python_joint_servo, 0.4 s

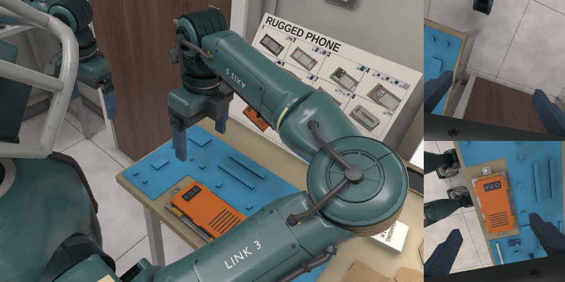R joints 125 26 -93 104 -57 95 -12, 366 -60 1055, 0 0 -100, 100 0 0, 93. L joints 133 62 -107 128 118 -97 73, 318 240 1003, 1 2 -100, -15 99 2, 110. Torso joints 291. Base. Camera 19 -392 1495, 55 49 -68, 68 -73 3
right.servo_j([2.176, 0.461, -1.623, 1.814, -0.997, 1.652, -0.212])
right.gripper.move(0.093)
left.servo_j([2.327, 1.087, -1.860, 2.233, 2.061, -1.688, 1.272])
left.gripper.move(0.110)
torso.move(0.291)
base.move(0.000, 0.000, 0.000)

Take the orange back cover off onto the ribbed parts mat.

base.move(0.004, 0.008, 0.002)
